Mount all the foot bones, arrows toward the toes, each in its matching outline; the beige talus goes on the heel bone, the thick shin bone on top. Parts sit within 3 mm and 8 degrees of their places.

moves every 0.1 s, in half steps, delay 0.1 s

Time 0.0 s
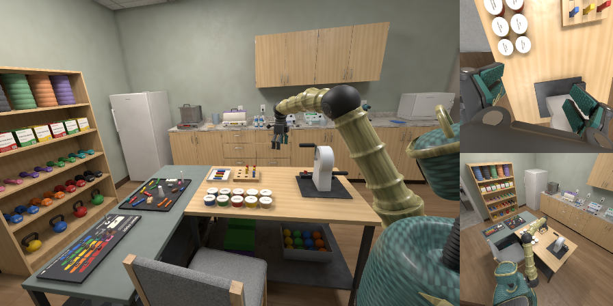C519 R575591538500600499558501581112e595516420

hold
R499496498
R499492498e500492500
R500484500e500484500
R500478500e500478500
R499472498e500472500
R499466498e500466500
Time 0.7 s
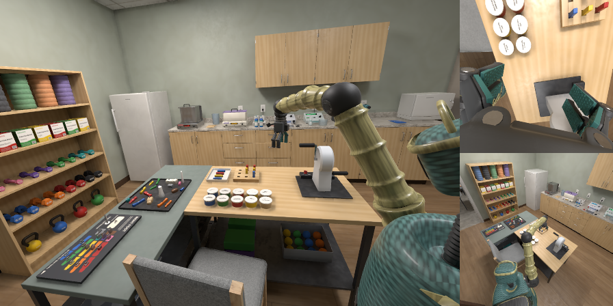C519 R575587538500600499558501581112e595513420

R499458498e500462500
R500452500e502460499
R500450500e502458499
R501454497e502458499
R501460497e500460500
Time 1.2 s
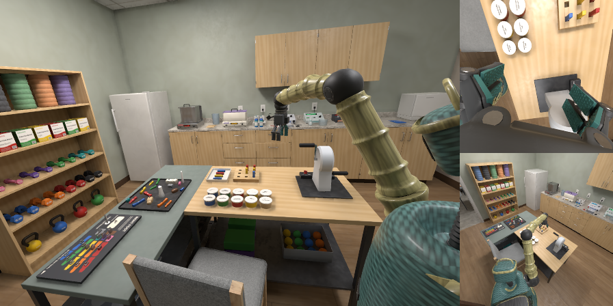C519 R575576538500600499558501581112e595502420

R500462500e500462500
R500462500e500462500
R499460498e500460500
R499456498e500460500
R499458498e500460500
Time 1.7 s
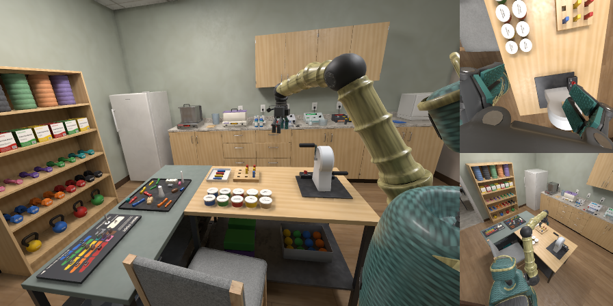C519 R575565538500600499558501581112e595491420

R500464500e500460500
R500460500e500460500
R500458500e500460500
R499460498e500460500
R499460498e500460500
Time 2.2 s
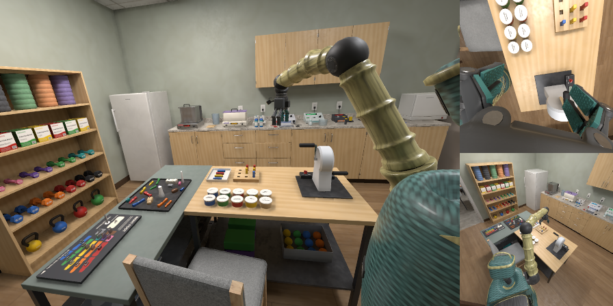C519 R575553538500600499558501581112e595480420

R500460500e500460500
R502460499e500460500
R501460497e500460500
R499460498e499460498
R499458498e500460500
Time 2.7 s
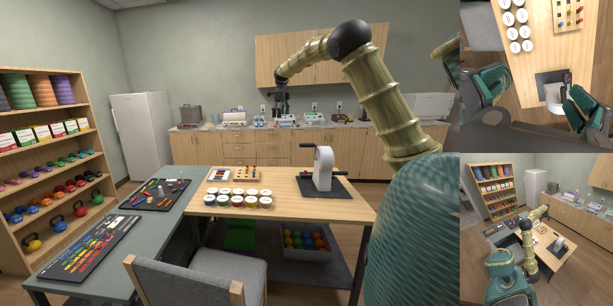C519 R575542538500600499558501581112e595469420

R500458500e500460500
R500460500e500460500
R499460498e500460500
R499460498e500460500
R499460498e500460500
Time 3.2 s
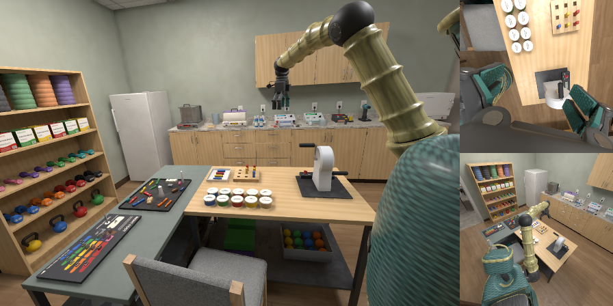C519 R575531538500600499558501581112e595458420

R500460500e500460500
R500458500e500460500
R499460498e500460500
R499458498e500460500
R499460498e500460500
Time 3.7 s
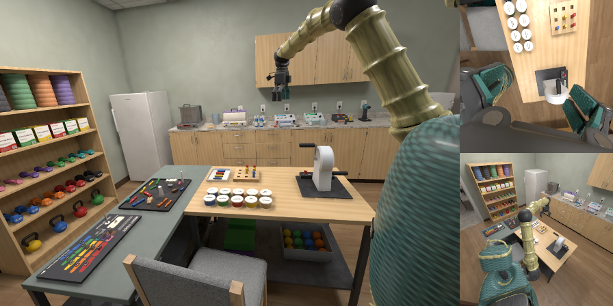C519 R575520538500600499558501581112e595447420

R502460499e500460500
R502460499e500460500
R499458498e500460500
R499458498e500460500
R499462498e500460500
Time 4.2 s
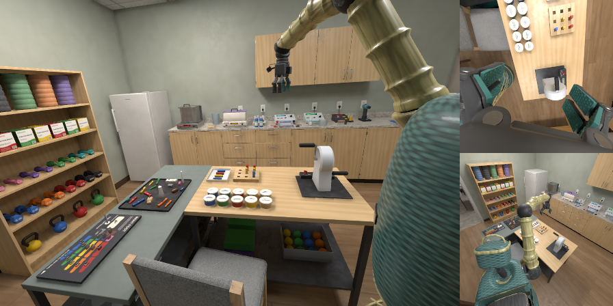C519 R575509538500600499558501581112e595436420

R499468498e498462501
R500474500e496464502
R500480500e498476501
R499488498e500488500
hold
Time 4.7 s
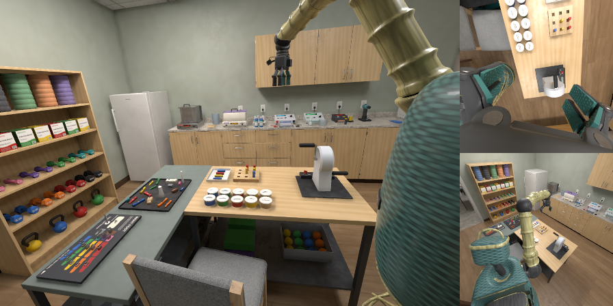C519 R575501538500600499558501581112e595426420

hold
R500498500
hold
R496500497
R493502495500498500500
R488502493498496501500
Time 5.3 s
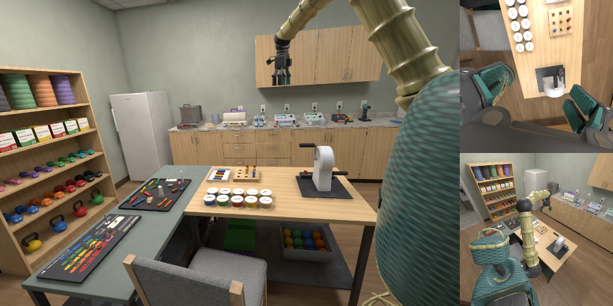C519 R574501538500600499558501581112e595426420

R485504492498494501500
R480508490498494501500
R475510486496492500500
R469510482496490500500
R466512481496490502500
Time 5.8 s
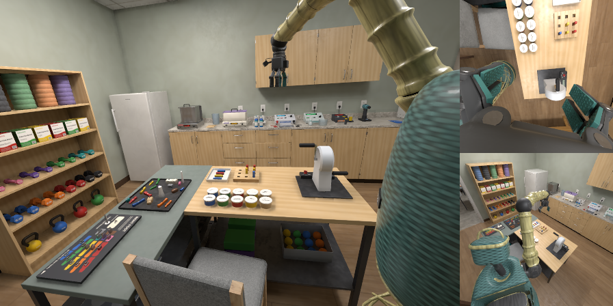C519 R569503535500600497553503585112e594426420

R463514478496488502500
R458516474495486503500
R454518469494484501500
R452520466494484501500e500500500
R448520463493482504500
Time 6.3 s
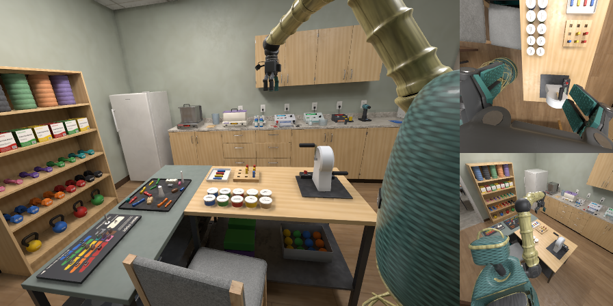C519 R557508528499600492541508591112e592427419

R447520459493480504500
R442522455492480502500
R438522450492478502500
R435522445491476504500
R436522438491476504500
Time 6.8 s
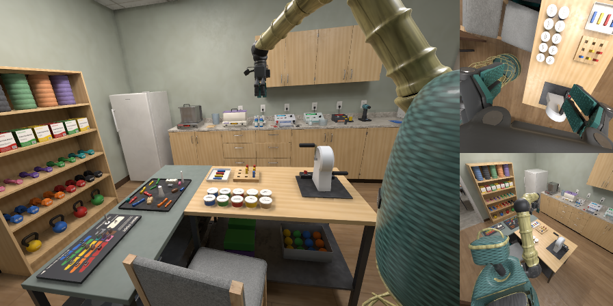C519 R541514516499599485522515596112e590427418

R436522433489474505500e500500500
R433522428489474505500e501500502
R433522423488472503500e497500499
R433520417488470503500
R432518411487470506500
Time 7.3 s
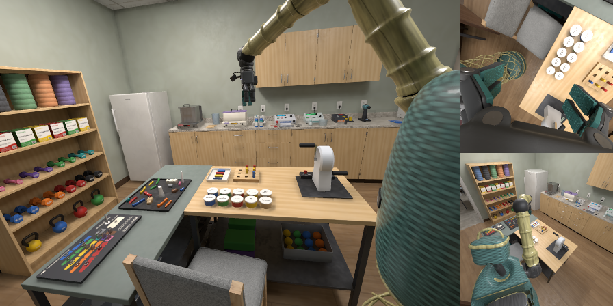C519 R523520497501597475495525597112e589428417

R433518404487468506500
R436516398487466506500
R438514392486466507500e496502497
R440512387486466507500e498502501
R446510382486464507500e496502497
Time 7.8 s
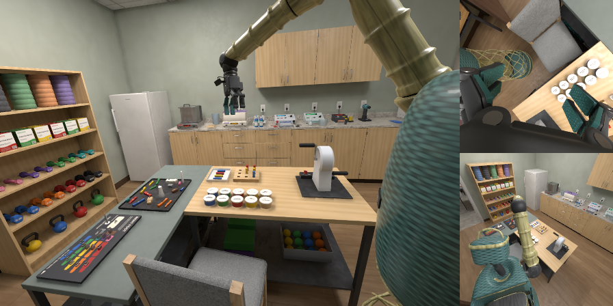C519 R504525469506594465464534587112e586428415

R450508375486462507500e495502494
R454504369484462508500e493502495
R457500363484460508500e493502495
R464498359484460508500e495502494
R472494356482460509500e495502494
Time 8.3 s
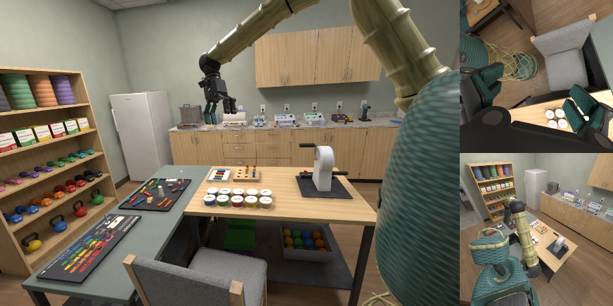C519 R491527433515589457433541562112e584429413

R479490352480458510500e495500494
R487486351482458509500e496500495
R492486352481462511500e498502501
R497486359479468512500e503502512
R501488370480480514500e510504533
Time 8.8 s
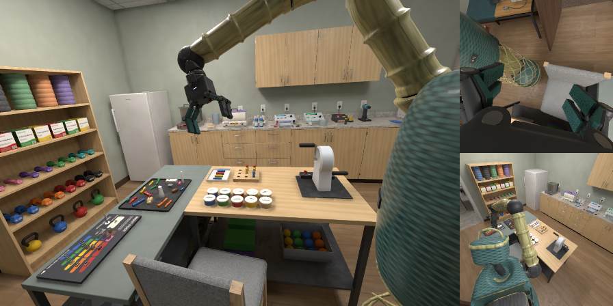C519 R486524393524584451412540525112e582429410

R499494394479498517500e520506559
R493496428479516517500e529510577
R490496461482530513500e533514586
R488494479483536511500e537516589
R486492489482540509500e539518588
